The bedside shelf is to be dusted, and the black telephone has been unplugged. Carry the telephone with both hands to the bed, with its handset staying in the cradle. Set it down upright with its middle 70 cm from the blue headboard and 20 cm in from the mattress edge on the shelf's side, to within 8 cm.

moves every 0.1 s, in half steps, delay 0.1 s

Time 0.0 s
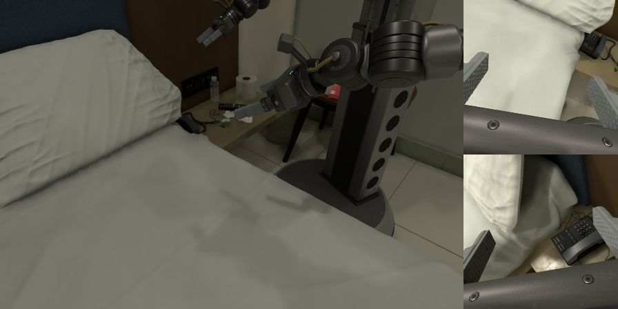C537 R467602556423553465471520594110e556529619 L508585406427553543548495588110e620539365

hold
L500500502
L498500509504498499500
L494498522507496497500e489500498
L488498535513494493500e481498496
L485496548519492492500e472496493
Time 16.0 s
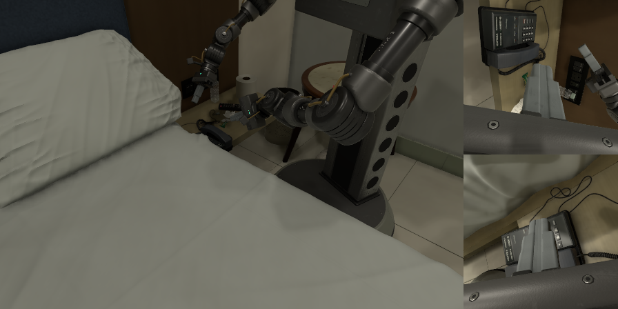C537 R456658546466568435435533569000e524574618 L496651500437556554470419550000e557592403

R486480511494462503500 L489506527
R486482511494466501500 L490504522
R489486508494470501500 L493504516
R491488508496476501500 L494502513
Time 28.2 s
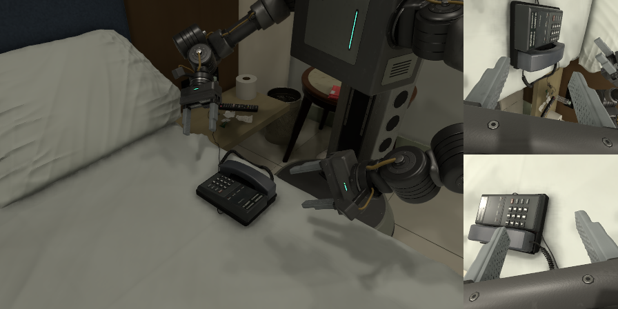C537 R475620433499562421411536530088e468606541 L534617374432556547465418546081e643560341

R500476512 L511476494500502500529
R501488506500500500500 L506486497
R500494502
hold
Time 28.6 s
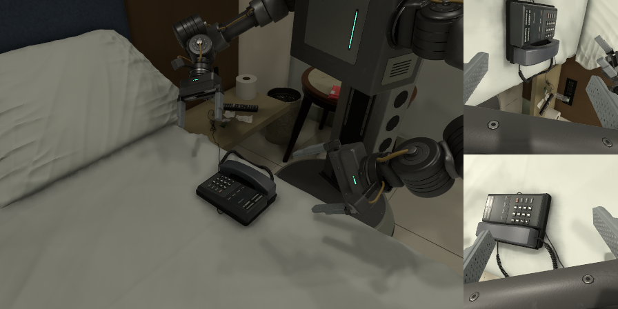C537 R475616434499562421411536529110e466602542 L536614373432556547466419547110e645558342

hold
hold
hold
hold
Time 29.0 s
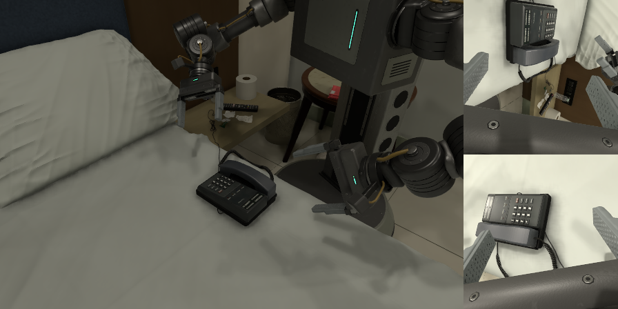C537 R475616434499562421411536529110e466602542 L536614373432556547466418547110e645558342

hold
hold
hold
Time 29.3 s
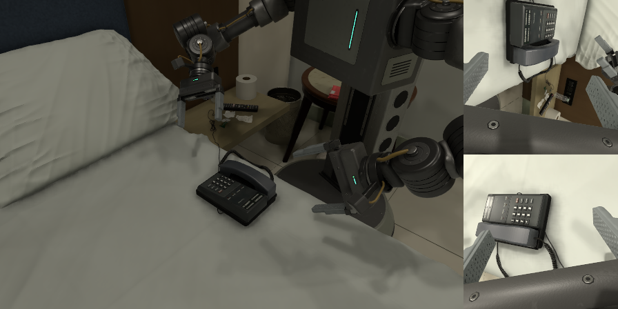C537 R475616434499562421411536529110e466602542 L536614373432556547466418547110e645558342

L500500500
done
